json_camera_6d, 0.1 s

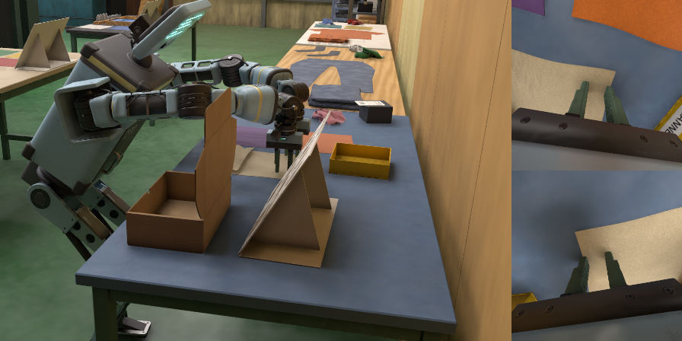R 88 -5 1909, -3 94 33, -98 -9 15, 27. L 125 -63 2067, -4 94 34, 98 10 -16, 26. Base. Camera 662, 3 -94 -34
{"right": {"position": [0.088, -0.005, 1.909], "rotation": [-0.174, 0.323, -0.930, -0.984, -0.087, 0.154], "gripper": 0.027}, "left": {"position": [0.125, -0.063, 2.067], "rotation": [0.185, -0.325, 0.927, 0.982, 0.100, -0.161], "gripper": 0.026}, "base": [0.000, 0.000, 0.000]}

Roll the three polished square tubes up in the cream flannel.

{"right": {"position": [0.088, -0.002, 1.909], "rotation": [-0.175, 0.323, -0.930, -0.984, -0.087, 0.155], "gripper": 0.027}, "left": {"position": [0.125, -0.059, 2.069], "rotation": [0.185, -0.325, 0.927, 0.982, 0.099, -0.161], "gripper": 0.026}, "base": [0.000, 0.000, 0.000]}
